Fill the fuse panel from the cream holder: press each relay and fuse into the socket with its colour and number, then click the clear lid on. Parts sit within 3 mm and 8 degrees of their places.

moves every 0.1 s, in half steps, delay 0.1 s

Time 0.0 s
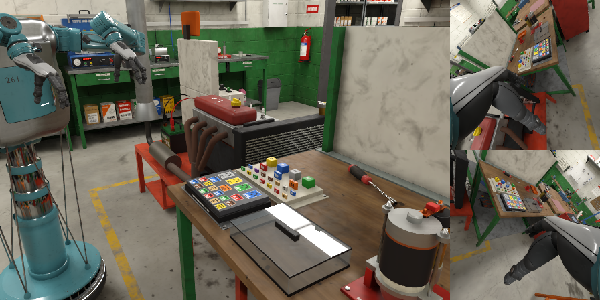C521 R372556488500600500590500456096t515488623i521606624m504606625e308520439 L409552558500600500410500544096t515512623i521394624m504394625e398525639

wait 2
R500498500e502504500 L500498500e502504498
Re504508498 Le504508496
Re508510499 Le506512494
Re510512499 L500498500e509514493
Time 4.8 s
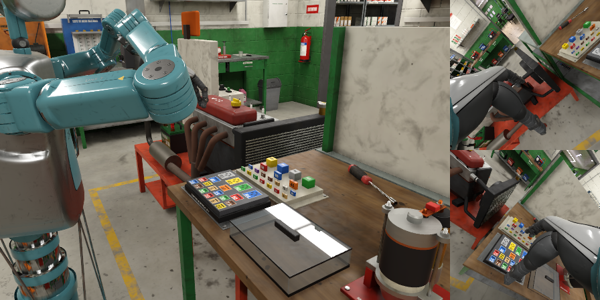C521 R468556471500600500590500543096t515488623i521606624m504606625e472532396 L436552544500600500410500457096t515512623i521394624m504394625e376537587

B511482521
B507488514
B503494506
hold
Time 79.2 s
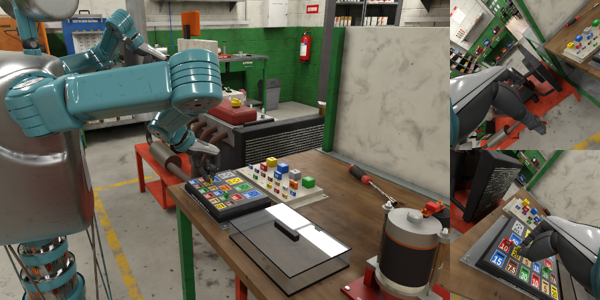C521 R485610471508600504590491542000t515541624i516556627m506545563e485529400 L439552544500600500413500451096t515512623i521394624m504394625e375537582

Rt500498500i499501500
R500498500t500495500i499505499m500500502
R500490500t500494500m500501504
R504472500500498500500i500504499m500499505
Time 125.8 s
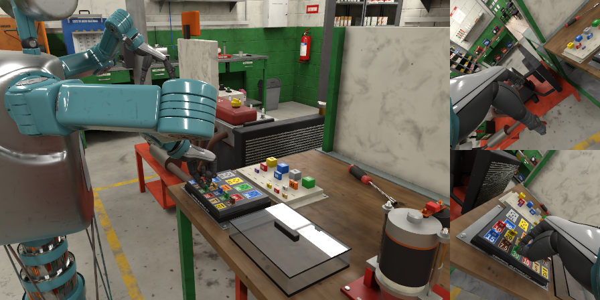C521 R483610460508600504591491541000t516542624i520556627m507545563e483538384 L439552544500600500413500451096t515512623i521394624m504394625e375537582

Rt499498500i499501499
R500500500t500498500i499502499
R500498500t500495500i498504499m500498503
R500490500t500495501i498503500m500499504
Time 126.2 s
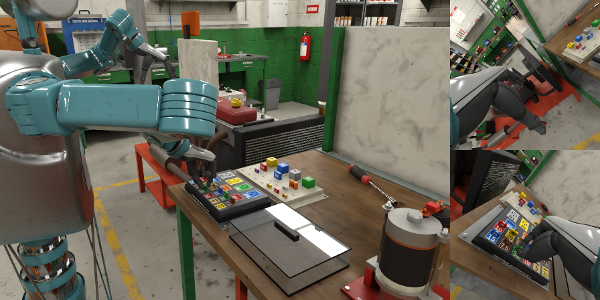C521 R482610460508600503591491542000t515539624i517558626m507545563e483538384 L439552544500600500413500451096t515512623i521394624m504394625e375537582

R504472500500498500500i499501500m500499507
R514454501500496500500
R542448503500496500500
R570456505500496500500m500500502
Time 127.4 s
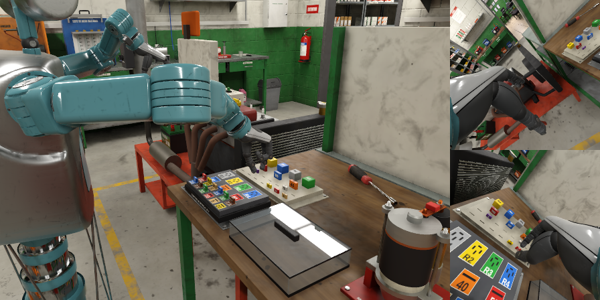C521 R523599463507600504587492548004t515534625i515561625m506543574e481532381 L439552544500600500413500451096t515512623i521394624m504394625e375537582

R548562504
R522564500e508526523
R506550498
R500532500
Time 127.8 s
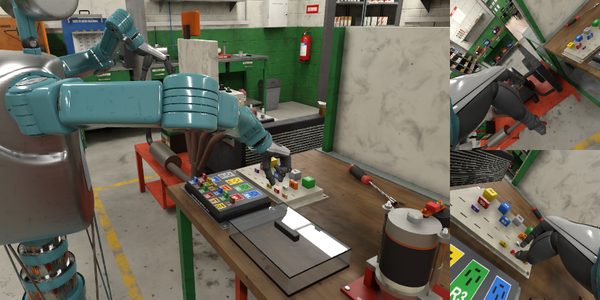C521 R534609464507600504587492549004t515534625i515561625m507543574e483537387 L439552544500600500413500451096t515512623i521394624m504394625e375537582

R500516500
hold
hold
R498500502
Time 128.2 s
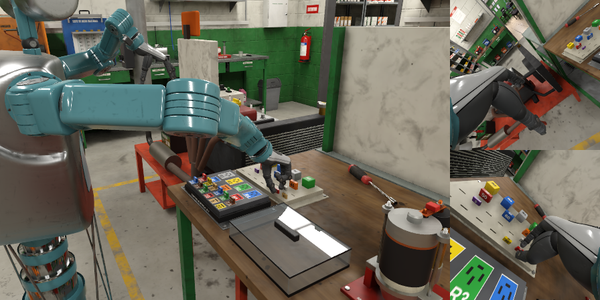C521 R534615463507600504587491549004t515534625i515561625m507543574e484539388 L439552544500600500413500451096t515512623i521394624m504394625e375537582

Rt500504500i500498500
Rt501506500i501495500
Rt501506499
Rt500506499i500495500
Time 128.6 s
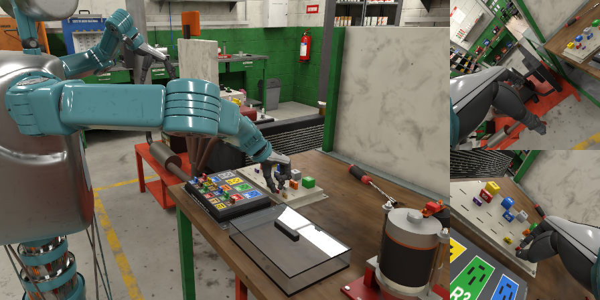C521 R534615464508600504587491549000t515537625i516558626m507543574e484539388 L439552544500600500413500451096t515512623i521394624m504394625e375537582

Rt500502500i500497500
Rt501505498i501495498m500500499
Rt501510496i502490496m500500497
Rt501514495i502488495
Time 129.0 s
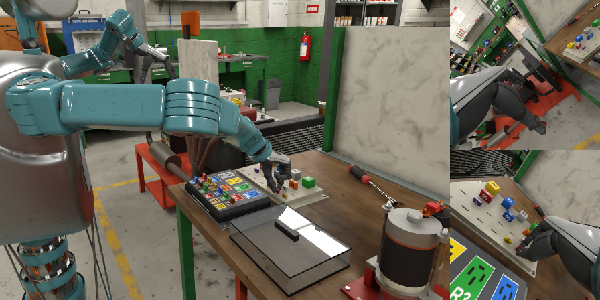C521 R534615464508600504587491549000t515539624i516556626m507543574e484539388 L439552544500600500413500451096t515512623i521394624m504394625e375537582

Rt501513495m500500497
Rm500500497
R500498500m500500497
R500492500i502488495m500500497
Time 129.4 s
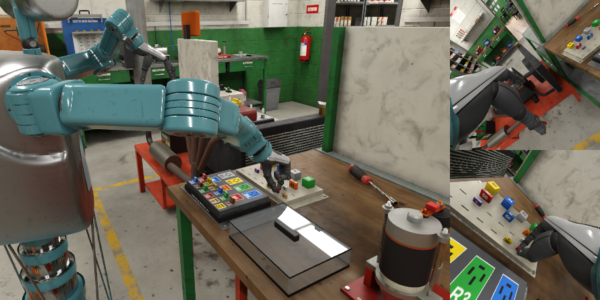C521 R534615464508600504587491549000t515540624i516555625m507544570e484539388 L439552544500600500413500451096t515512623i521394624m504394625e375537582

R500486500
R500482500m500500497
R500478498
R494464498m500500497
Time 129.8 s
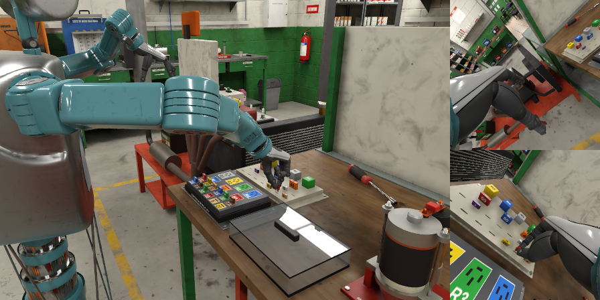C521 R534612464508600504587491549000t515540624i516555625m507544566e484538387 L439552544500600500413500451096t515512623i521394624m504394625e375537582

R484450497500502500500
R455454491
R425468482500504500500t502512496m500501498
R409484479500504500500
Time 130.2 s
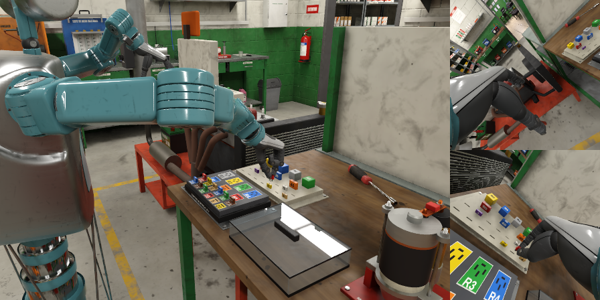C521 R527603462508600504587491548000t515540624i516555625m507544564e482534383 L439552544500600500413500451096t515512623i521394624m504394625e375537582

R407494479500504500500e486498467
R405498479500506502500e488496473
R405502479
R405504479500504502500
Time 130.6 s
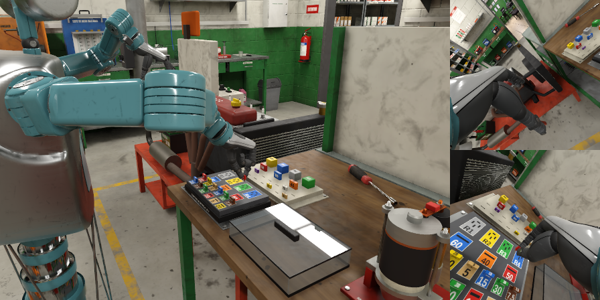C521 R507601458508600504589491544000t515540624i516555625m507545563e479533375 L439552544500600500413500451096t515512623i521394624m504394625e375537582

R409508479498504502500
R425518482498504500500
R447528488500504500500
R470530494
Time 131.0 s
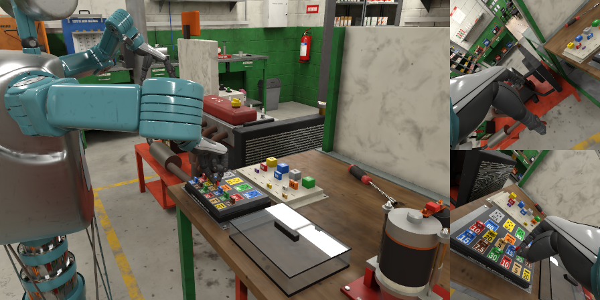C521 R489604453508600504590491542000t515540624i516555625m507545563e478535372 L439552544500600500413500451096t515512623i521394624m504394625e375537582

R490526497
R500520500
R502516500
R500510500
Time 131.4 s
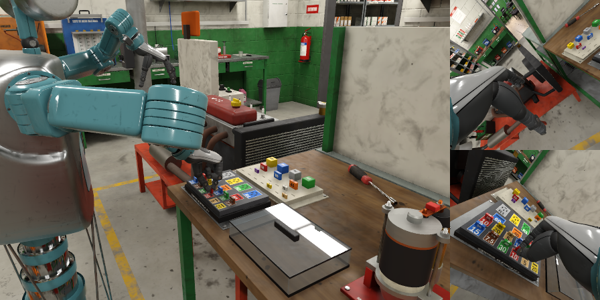C521 R487609453508600504591491541000t515540624i516555625m507545563e479539373 L439552544500600500413500451096t515512623i521394624m504394625e375537582

R500508500e504494506
R500508500e504494506
Re500504500
hold
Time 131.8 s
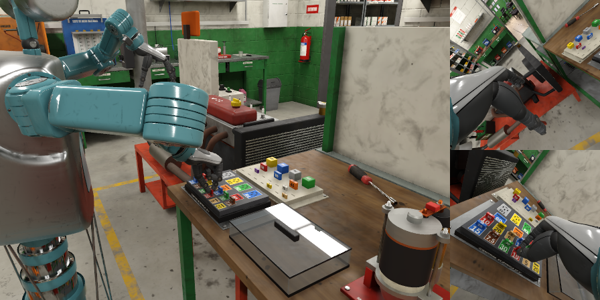C521 R487610453508600504591491541000t515540624i516555625m507545563e479538374 L439552544500600500413500451096t515512623i521394624m504394625e375537582

hold
R502506498t502515494i502485494
Rt504526488i505475488m500500501
R500508498t505532483i507469482
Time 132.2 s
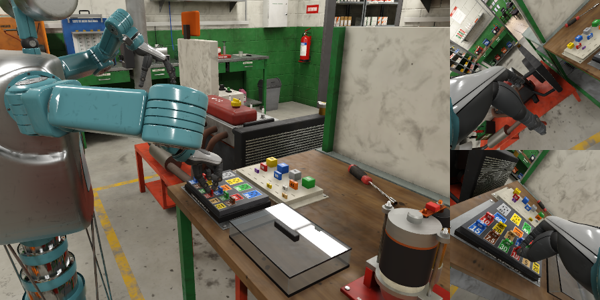C521 R487610453508600504591491541000t515541624i516555625m507545563e479539374 L439552544500600500413500451096t515512623i521394624m504394625e375537582

R500512498t505532483i507468482
R500514496
R498516496m500500499
R498518496
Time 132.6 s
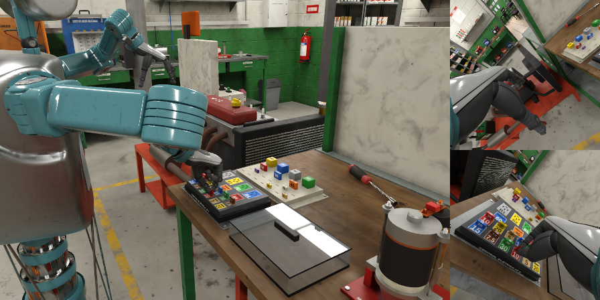C521 R487610453509600504591490541000t515542623i516555625m507545563e479539374 L439552544500600500413500451096t515512623i521394624m504394625e375537582

R498520496
R498520494
R498520494
R498522494
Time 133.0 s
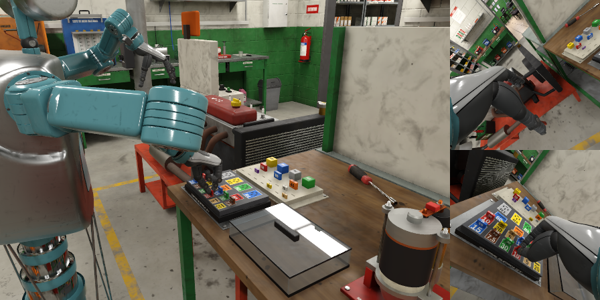C521 R487611453509599505590490541000t515542623i516555625m507545563e479540374 L439552544500600500413500451096t515512623i521394624m504394625e375537582

hold
hold
R498510496t503524489i505475488
R498502500t501508497i502491497
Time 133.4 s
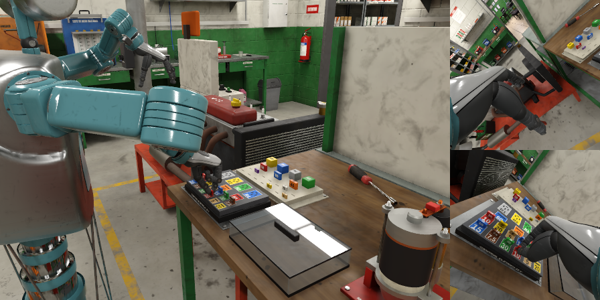C521 R487611453509599505590490541000t515542623i516556625m507545563e479540374 L438552544500600500413500451096t515512623i521394624m504394625e375537582

R500502500t500499500i500500499
R500502500t500499500i500501500
Rt500498500i499501500
R500500500t500498500i499502500
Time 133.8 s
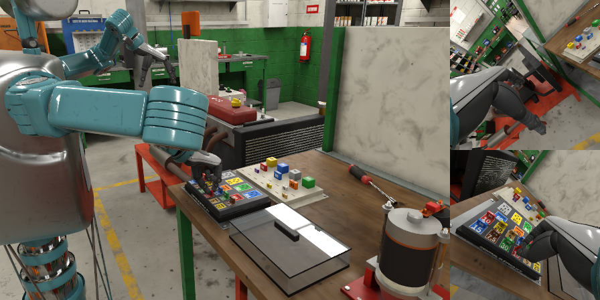C521 R486610453508600504591491541000t515540623i516558625m507545563e479539374 L439552544500600500413500451096t515512623i521394624m504394625e375537582

R500498500t500498500
R502490500500498500500i500502500
R504472500t501497500i500501500m500500502
R512454501500496500500t501496500m500499505
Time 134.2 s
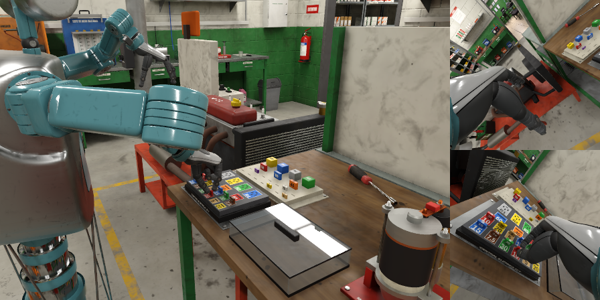C521 R487609453508600504590491542000t514538623i516560625m507545563e479539374 L439552544500600500413500451096t515512623i521394624m504394625e375537582

R542450503500496500500t501496501m500499504
R572456503500496500500t500497501m499499507e487470481
R590472505500496500500m499500504
R596488505500496500500m500501504
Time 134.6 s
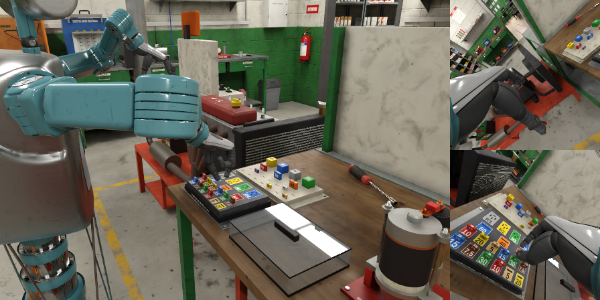C521 R498599453508600504589491545003t515534624i516560625m506543569e477534370 L439552544500600500413500451096t515512623i521394624m504394625e375537582

R600500505500496500500m500500502
R602500508500496500500m500500503
R600502507
R596506505500496498500m500500502
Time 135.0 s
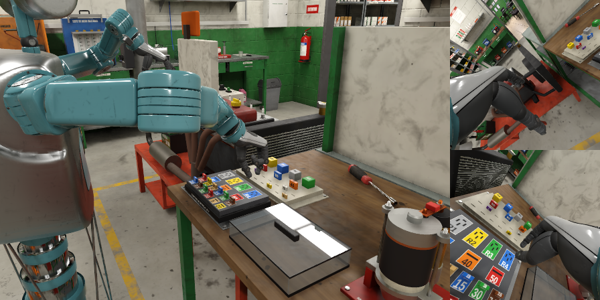C521 R516599455507600504588492547004t515533624i516560625m506543572e477532372 L439552544500600500413500451096t515512623i521394624m504394625e375537582

R588526504e517506537
R576548504e519510544
R550560502e515522535
R524562502
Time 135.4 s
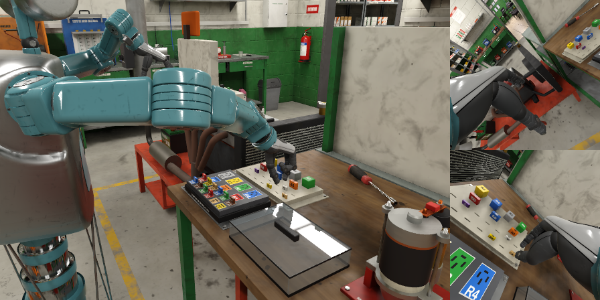C521 R537605456507600504587492549004t515533624i516560625m506543574e481533380 L439552544500600500413500451096t515512623i521394624m504394625e375537582

R506552500
R500534500500498500500
R500516498
hold
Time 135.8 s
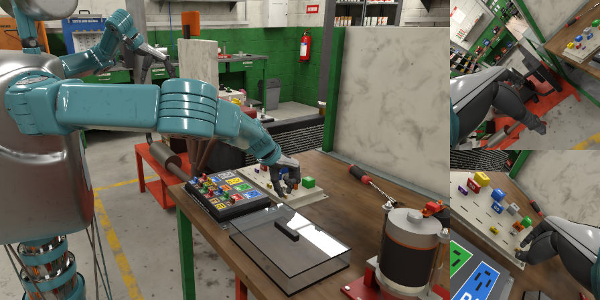C521 R539615456507600504587492549004t515533624i516560625m506543574e482538383 L439552544500600500413500451096t515512623i521394624m504394625e375537582

hold
Rt500503500i500498500
Rt500505500i500496500
Rt500505500i500496500
Rt500505500i501495500
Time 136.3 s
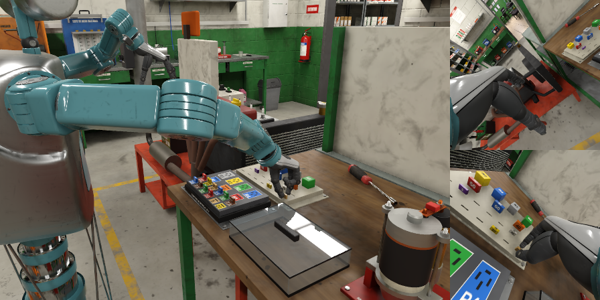C521 R539615456507600504587492549000t515536624i516558625m506543574e482538383 L439552544500600500413500451096t515512623i521394624m504394625e375537582

Rt500505500i501495500
Rt500502499i500498499
Rt501506497i501494497m500500499
Rt501511495i502489495m500500497
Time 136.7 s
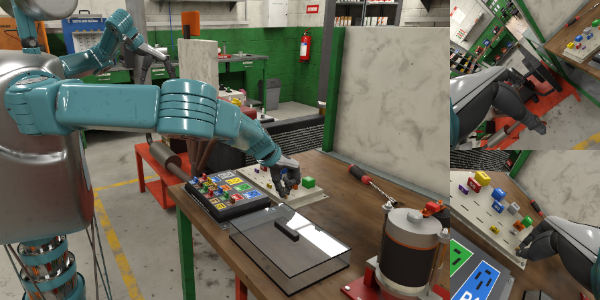C521 R539615456507600504587492549000t515538625i516556626m506543574e482538383 L439552544500600500413500451096t515512623i521394624m504394625e375537582

Rt501513495i502488495
Rm500500497
Ri502489496m500500497
R500494502m500500497
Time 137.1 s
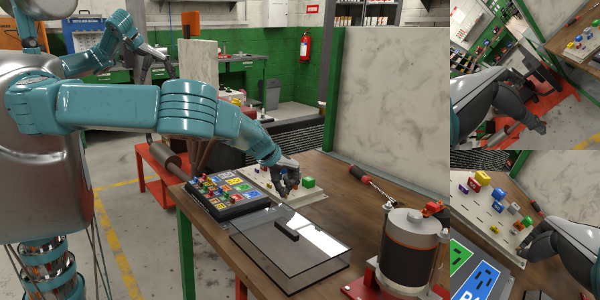C521 R539615456507600504587492549000t515539624i516555625m506544571e482538383 L439552544500600500413500451096t515512623i521394624m504394625e375537582

R500486502t502512496m500500497
R500482500
R498478498m500500497
R494464498502502500500
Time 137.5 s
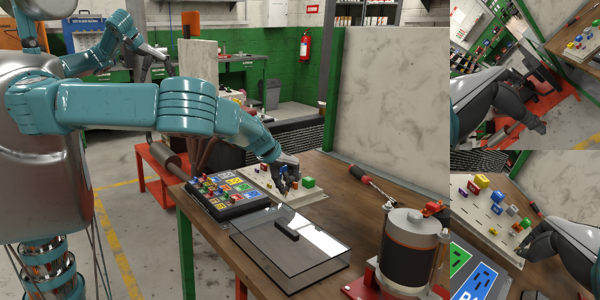C521 R538612456507600504587492549000t515540624i517555625m506544567e482537383 L439552544500600500413500451096t515512623i521394624m504394625e375537582

R482452497m500500497
R453456490500502500500
R425470484498504500500
R409484481500506500500t502511496m500501498
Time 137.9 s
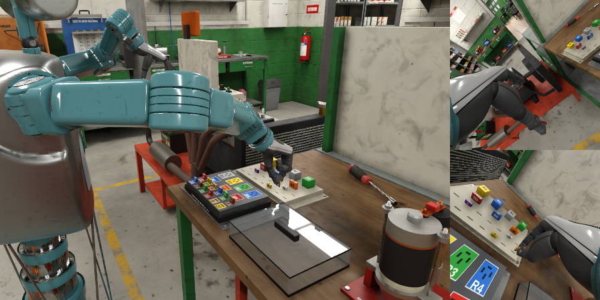C521 R531603454507600504587491548000t515540624i517555625m507544564e480534378 L439552544500600500413500451096t515512623i521394624m504394625e375537582

R407494481500506500500
R405500481e481502462
R405502481500504502500e484500473
R405504481500504502500
